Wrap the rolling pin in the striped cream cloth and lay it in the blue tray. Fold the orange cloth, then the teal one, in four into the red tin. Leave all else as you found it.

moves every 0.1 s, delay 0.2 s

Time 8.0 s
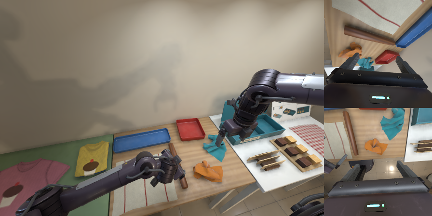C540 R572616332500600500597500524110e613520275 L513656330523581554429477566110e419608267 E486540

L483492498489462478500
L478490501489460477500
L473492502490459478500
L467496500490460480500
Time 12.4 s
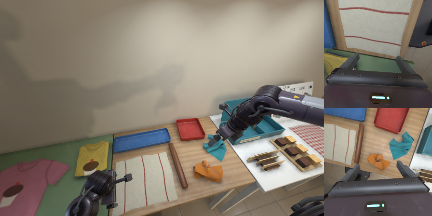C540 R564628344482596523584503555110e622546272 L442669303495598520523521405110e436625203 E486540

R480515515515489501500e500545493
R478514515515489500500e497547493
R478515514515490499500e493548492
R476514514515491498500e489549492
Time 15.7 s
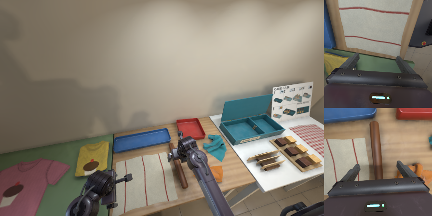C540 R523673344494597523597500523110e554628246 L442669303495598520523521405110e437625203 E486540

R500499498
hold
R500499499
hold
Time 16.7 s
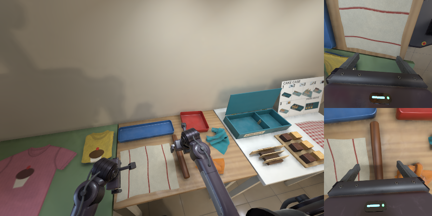C548 R532670344496597524599500515110e555625243 L449666309497598520514521403110e435623210 E491548

hold
hold
hold
hold
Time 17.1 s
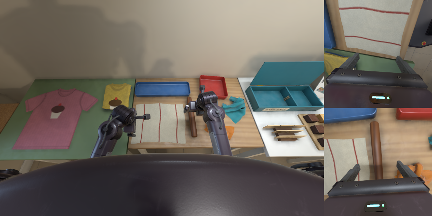C561 R548667341500597524600500500110e556622238 L460663319500598521500521402110e432619223 E500562

hold
hold
R499507500495500500462 L500500499500500500460
R499516500489500500500 L500500499500500500460
R499520500486501500500 L500500500500500500460
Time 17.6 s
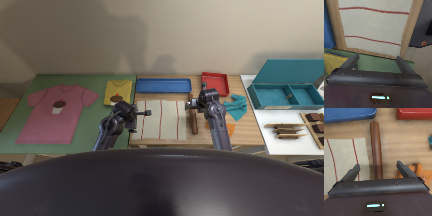C561 R548668341500598521600500500110e555622240 L461663320500598521500521402110e432619224 E500562

R499521500486501500500
R499522499490500500500 L500499499
R499522498495500500500 L500499498500500500460
R500521498 L500499498500500500460
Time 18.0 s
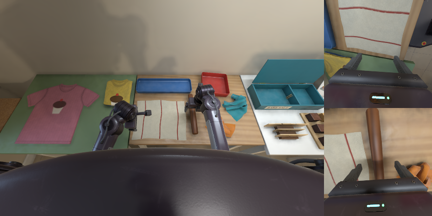C561 R548678341500600502600500499083e553621250 L461663320500598521500521402080e432619223 E500562

R500518499 L500499498500500500472
R500511499
hold
hold
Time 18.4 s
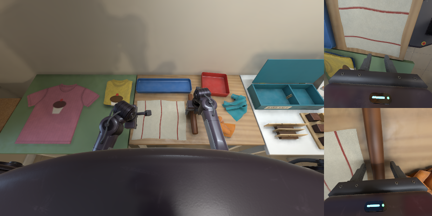C561 R548686341500600500600500499072e554621251 L461663319500598520500520402038e432619224 E500562

hold
R500499499500500500460
R500499499500500500460
R500499499500500500460
hold
R500499499500500500460
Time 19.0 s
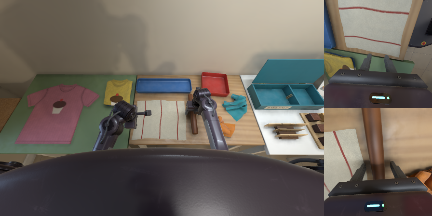C561 R548686341500600500600500499065e554621251 L461663319500598520500520402038e432619224 E500562

R500499499500500500460
R500500499500500500463
hold
hold
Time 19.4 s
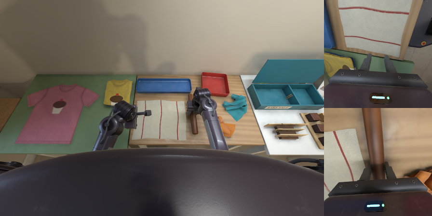C561 R548686341500600500600500499037e554621251 L461663320500598520500520402038e432619224 E500562

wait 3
R493487498504496500500
R486475497507491499500
R482475496507487499500
R481483495504485499500
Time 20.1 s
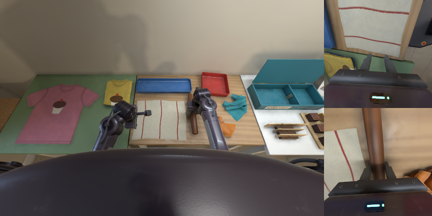C561 R545682341500600504600500503037e554622247 L461663319500598520500520402038e432619223 E500562

R482491496502483498500
R483496497501482498500
R482497497501482499500
R481497496501483498500
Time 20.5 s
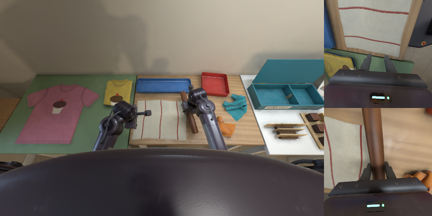C561 R538676340501600510596496527037e556622246 L461663320500598520500520402038e432619224 E500562

R482497495501483498500
R483497496501482498500
R482497496501482498500
R482497496501483498500
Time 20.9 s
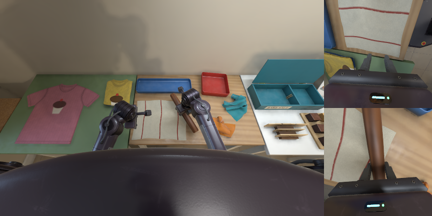C561 R529675338501599511585493552037e557622246 L461663319500598520500520402038e432619224 E500562

R482498496501483499500
R482498496501482499500
R480498495500482499500
R480499495499483498500
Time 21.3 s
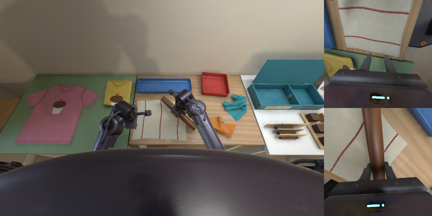C561 R521675337500599513567490573037e557621248 L461663319500598520500520402038e432619223 E500562

R479501495498482498500
R479502496498482499500
R478503496497483499500
R478504495496483499500
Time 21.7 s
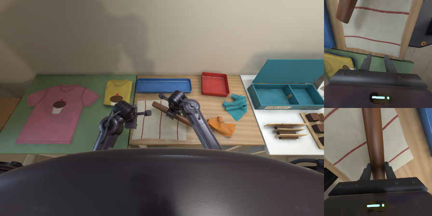C561 R512675335500599511544490589037e554621251 L461663320500598520500520402038e432619224 E500562

R477504495496483499500
R477505494496483499500
R478506495496484499500
R480508495496485500500
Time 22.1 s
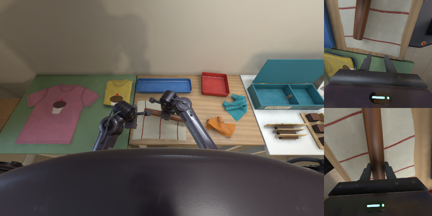C561 R502678333500600505519495598037e549620257 L461663319500598520500520402038e432619223 E500562

R488513497498490500500
R496517498
R501511499
R501502499500500500500
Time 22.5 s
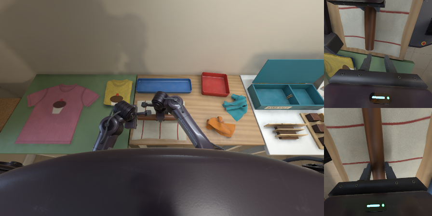C561 R495683332500600500500500600037e547619261 L461663319500598520500520402038e433619223 E500562

R501499499
hold
R501499499500500500519
hold
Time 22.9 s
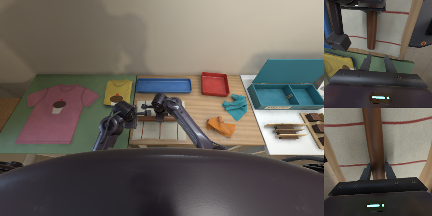C561 R495685332500600500500500600037e547619262 L461663319500598520500520402038e432619223 E500562

hold
hold
hold
hold
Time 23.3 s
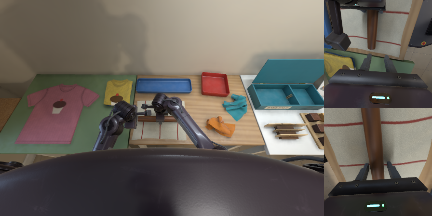C561 R495685332500600500500500600056e547619262 L461663319500598520500520402038e432619223 E500562

hold
hold
R500497499
R500485499
R502473497 L502500498
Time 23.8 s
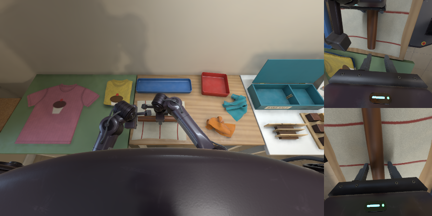C561 R495685332500600500500500600056e547619262 L461663319500598520500520402038e432619223 E500562

R512473486502500500500 L505505492499500500500
R524481474503500500500 L508510486498500500500
R532491467504500500500 L511513482497500500500
R535498465504500500500 L513514480497501500500
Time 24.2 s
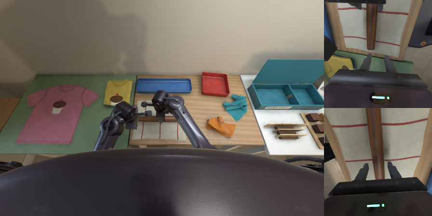C561 R499675328500600502500498600056e548621251 L462665317500598519500519402038e431619222 E500562

R534501465504500499500 L513514480497501500500
R532501466504500499500 L512514482497500500500
R526500472503500500500 L510511485497500500500
R519500479502500500500 L507508489
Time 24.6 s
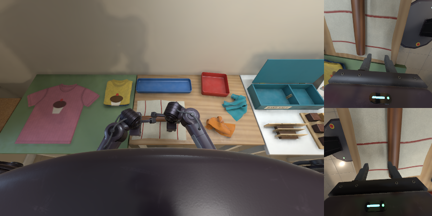C561 R513674313500600509500491600056e561621234 L467671310500599515499515401038e426617221 E500562

R511500489 L503504493499500500500
R503500496501500500500
R500500499
L500500500
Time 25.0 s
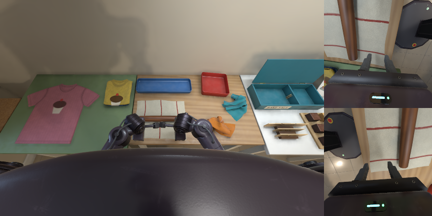C561 R520674306500599512500488599056e568619228 L469674306500599512499512401038e425617221 E500562

R500501499499500500482 L500501499499500500500
R500510498496500500500 L500510500496500500500
R500520498493500500500 L500520500493500500500
R500524498492500500500 L501523501493500500500
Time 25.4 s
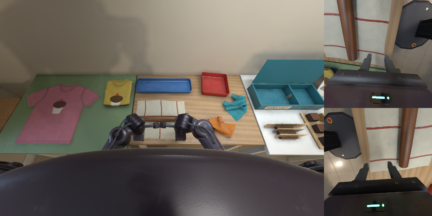C561 R520675306500599511500489599056e566620228 L470675306500599511499511401038e428618221 E500562

R500522498494500500500 L501522501494500500500
R500519498497500500500 L500519500
R500516498e507500504 L500515498499500500500
R500508499e505500502 L500508498
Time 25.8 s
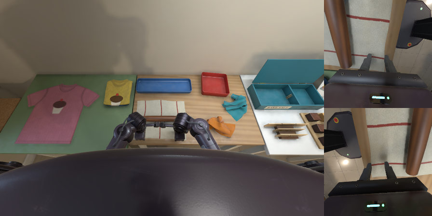C561 R520685305500600501500499600038e563621231 L470685306500600500499500400038e433620225 E500562

R500505498 L500504498
hold
hold
R501505498500500500490 L499504498500500500490
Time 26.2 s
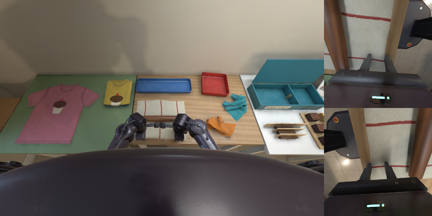C561 R520687306500600500500500600038e563621232 L470688307500600500499500400038e433620226 E500562

R501504499500500500490 L499504499500500500490
R501504499500500500490 L499504499500500500490
R501504499500500500490
R501504499500500500490 L499504498500499500490
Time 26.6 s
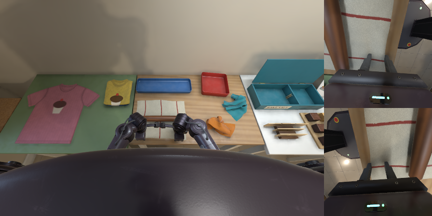C561 R520687306500600500500500600028e563621232 L470687307500600500499500400035e434620226 E500562

R501504499500500500490 L499504498500499500490
R501504499500500500490 L499504499500500500490
R501504499500500500493 L499504499500500500491
R501504499500500500495 L499504499500500500495
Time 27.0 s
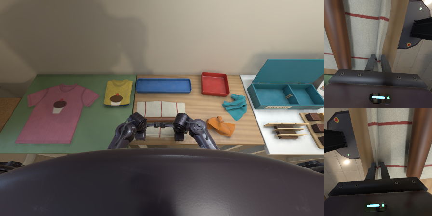C561 R520687306500600500500500600009e563621232 L470687307500600500500500400012e434620226 E500562

L499504499500500500495
L499504499500500500495
hold
hold
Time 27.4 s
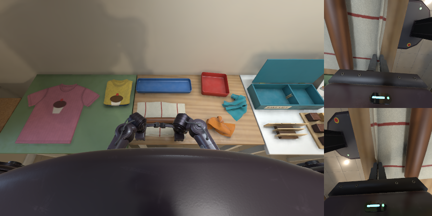C561 R520687306500600500500500600002e563621232 L470687307500600500499500400009e434620226 E500562

hold
hold
L499503499
R501498498 L500498499
